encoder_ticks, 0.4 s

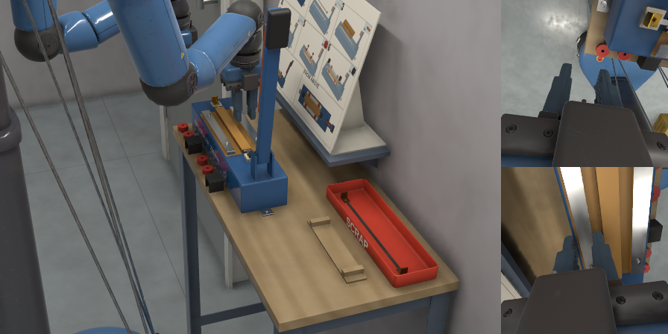R joints -37 16 80 0 -96 137, 446 59 100, 0 0 -100, -98 17 0, 21. L joints 6 -9 115 0 -106 -16, 373 246 127, 0 0 -100, -17 -98 0, 32. Torso joints 819. Base. Camera -326 -1362 974, 41 74 -53, 88 -48 0
1628,2233,2958,2048,953,3606,21,2116,1942,3358,2050,846,1867,32,819,0,0,2048

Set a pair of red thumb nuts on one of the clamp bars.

1620,2195,3046,2049,905,3440,33,2115,1942,3359,2050,846,1867,32,819,0,0,2048
